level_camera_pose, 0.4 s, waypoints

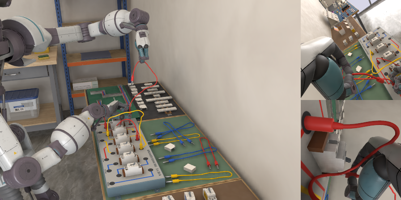R -124 738 1588, 90 41 14, -5 -22 97, 0, tips 24 43 132, 27 70 135, 9 56 79. L -58 466 1633, 1 100 -3, -25 4 97, 0, tips 24 -49 132, 29 -62 134, 9 -56 78. Base. Camera 843, -1 38 92, 100 4 0
R469685647590541514495478597000t500500500i500500500m500500500 L486617658501600497475504597000t500500500i500500500m500500500 B500500500

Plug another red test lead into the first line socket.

R469687647590541514495478598000t504520490i504480488m500499500 Lt503480488i504519486m500501501
